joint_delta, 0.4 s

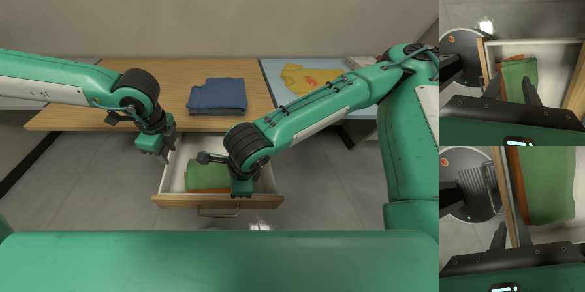R joints 101 23 -97 141 92 -81 27, 304 -50 821, 4 0 -100, 100 0 4, 22. L joints 120 44 -110 135 -75 77 -17, 389 157 875, 2 0 -100, 98 -21 2, 42. Torso joints 460. Base. Head 0 52. Camera 130 1 1244, 62 0 -79, 0 -100 0

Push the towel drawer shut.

R457404471483450520583490 L526578510483545559318500 T502 B500500500
